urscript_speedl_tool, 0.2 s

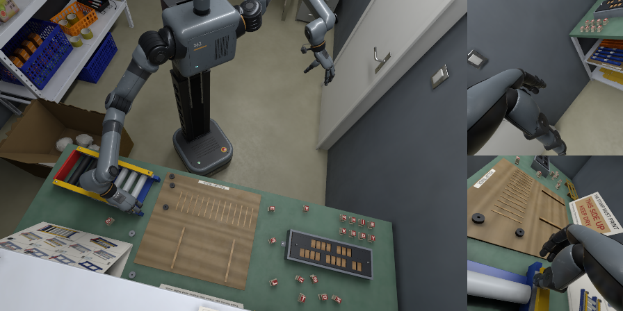R -342 1071 253, -1 100 0, 84 1 -54, 33, tips 17 21 124, 26 71 125, 6 71 125, -13 40 67. L 492 854 858, 0 100 0, -85 0 53, 96, tips 17 13 122, 29 -106 123, 6 -107 125, -18 -107 121. Base. Camera 1178, 8 90 43, 100 -9 0

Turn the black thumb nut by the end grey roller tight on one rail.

speedl(in_tool([-0.015, -0.075, 0.004, 0.00, 0.00, 0.00]), a=5) # right
rq_move(171) # right
set_thumb([-0.002, -0.007, -0.005]) # right
set_index([0.000, 0.000, 0.000]) # right
set_middle([0.000, 0.000, 0.000]) # right
set_ring([0.000, 0.000, 0.000]) # right
speedl(in_tool([0.000, 0.000, 0.000, 0.00, 0.00, 0.00]), a=5) # left
rq_move(0) # left
set_thumb([0.000, 0.000, 0.000]) # left
set_index([0.000, 0.000, 0.000]) # left
set_middle([0.000, 0.000, 0.000]) # left
set_ring([0.000, 0.000, 0.000]) # left
set_base([0.001, 0.000, 0.00])
